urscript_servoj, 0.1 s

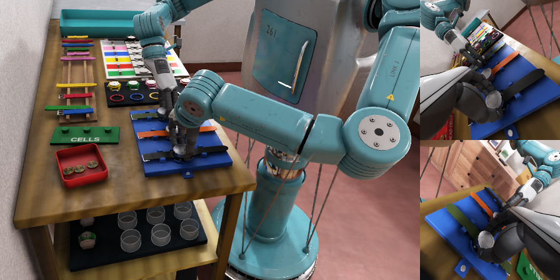R joints 49 46 -59 114 76 -63 -32, 399 -120 837, 0 -1 -100, 10 99 -1, 37, tips 15 21 124, 24 73 125, 7 74 125. L joints 60 32 -67 97 83 -66 -43, 435 57 836, 0 0 -100, 9 100 0, 37, tips 15 -22 124, 24 -74 125, 6 -74 124. Torso joints 286. Base. Camera 735 593 1297, -47 -67 -57, -86 51 11
servoj([0.8524, 0.8106, -1.0247, 1.9820, 1.3255, -1.1013, -0.5501]) # right
rq_move(156) # right
set_thumb([0.015, 0.021, 0.124]) # right
set_index([0.024, 0.073, 0.125]) # right
set_middle([0.007, 0.074, 0.125]) # right
servoj([1.0417, 0.5660, -1.1644, 1.7005, 1.4407, -1.1444, -0.7460]) # left
rq_move(157) # left
set_thumb([0.015, -0.022, 0.124]) # left
set_index([0.024, -0.074, 0.125]) # left
set_middle([0.006, -0.074, 0.124]) # left
set_torso([0.286])
set_base([0.000, 0.000, 0.0000])

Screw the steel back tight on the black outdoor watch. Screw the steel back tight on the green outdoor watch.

servoj([0.7267, 0.8407, -0.9801, 2.1660, 0.8831, -1.0755, 0.1075]) # right
rq_move(197) # right
set_thumb([0.016, 0.039, 0.120]) # right
set_index([0.023, 0.065, 0.123]) # right
set_middle([0.006, 0.065, 0.123]) # right
servoj([1.1340, 0.4268, -1.2007, 1.4533, 1.6518, -1.3977, -1.2811]) # left
rq_move(196) # left
set_thumb([0.016, -0.039, 0.120]) # left
set_index([0.023, -0.065, 0.123]) # left
set_middle([0.006, -0.066, 0.122]) # left
